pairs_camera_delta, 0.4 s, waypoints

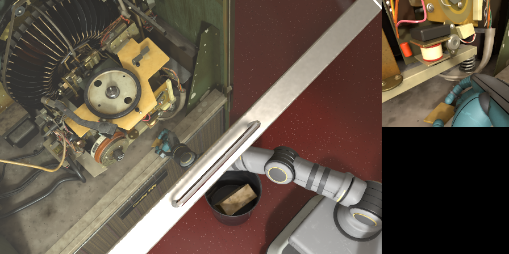R -119 56 1806, -72 18 67, 20 -87 45, 17, tips 14 18 90, 15 58 92, 6 37 55. Camera 2310, -7 -40 -91

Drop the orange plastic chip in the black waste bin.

position x=+14 y=+7 z=-18 rotation rx=-0.1 ry=+0.0 rz=+0.0 grip=-2 thumb thumb_x=-1 thumb_y=+0 thumb_z=+0 index index_x=+1 index_y=-3 index_z=-1 middle middle_x=+0 middle_y=-1 middle_z=+1
